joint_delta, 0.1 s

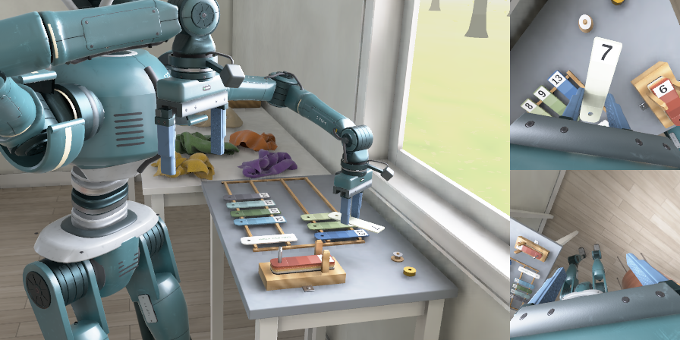R joints 130 45 -100 109 -58 98 -116, 376 -179 412, 0 0 -100, 0 -100 0, 110. L joints 58 76 -74 100 -100 77 15, 407 426 98, 0 0 -100, -16 -99 0, 39. Torso joints 466. Base. Camera 869 -810 668, -49 81 -33, 85 53 3

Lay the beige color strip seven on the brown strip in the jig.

L506490512574491533710494 B500500500
